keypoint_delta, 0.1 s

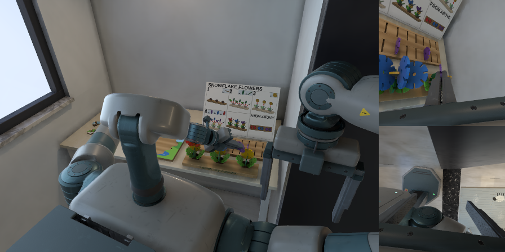R 205 424 346, 0 100 0, 90 0 -44, 128. L 190 698 897, 74 57 36, 66 -71 -22, 3. Base. Camera 845, -3 54 84, 100 5 0

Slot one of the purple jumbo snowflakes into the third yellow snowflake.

R501500501499500499499500499 L503505500495506498501499496 B500500500
